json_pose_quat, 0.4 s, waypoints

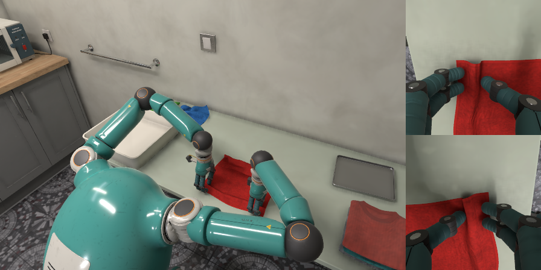R 375 -335 17, 1 0 -100, -100 0 -1, 21, tips 0 -19 145, 12 19 146, -12 19 146. L 365 -108 17, 0 -1 -100, 100 1 0, 21, tips 0 19 145, 12 -20 146, -12 -20 146. Base. Camera -268 -597 899, 63 48 -61, 57 -82 -6
{"right": {"position": [0.375, -0.335, 0.017], "rotation": [0.001, -0.707, 0.707, -0.002], "gripper": 0.021, "thumb": [0.000, -0.019, 0.145], "index": [0.012, 0.019, 0.146], "middle": [-0.012, 0.019, 0.146]}, "left": {"position": [0.365, -0.108, 0.017], "rotation": [0.003, 0.705, 0.709, -0.001], "gripper": 0.021, "thumb": [0.000, 0.019, 0.145], "index": [0.012, -0.020, 0.146], "middle": [-0.012, -0.020, 0.146]}, "base": [0.000, 0.000, 0.000]}

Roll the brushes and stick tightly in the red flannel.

{"right": {"position": [0.382, -0.335, 0.014], "rotation": [0.004, -0.706, 0.708, -0.001], "gripper": 0.008, "thumb": [0.000, -0.011, 0.146], "index": [0.012, 0.012, 0.147], "middle": [-0.012, 0.014, 0.147]}, "left": {"position": [0.371, -0.108, 0.014], "rotation": [0.002, 0.705, 0.709, 0.005], "gripper": 0.010, "thumb": [0.000, 0.012, 0.146], "index": [0.012, -0.015, 0.147], "middle": [-0.012, -0.013, 0.147]}}
